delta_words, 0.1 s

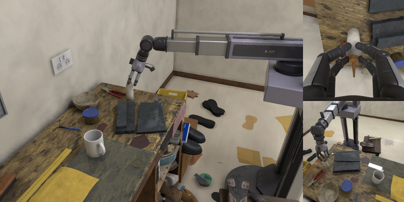R -109 704 1315, -35 94 4, -11 0 -99, 7, tips 18 -11 147, 18 12 147, -18 17 149, -18 -17 149. Camera 822, 0 54 84, 100 0 0

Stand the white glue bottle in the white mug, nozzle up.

R up 18 close 1t500500500i500500500m500484495r500515495
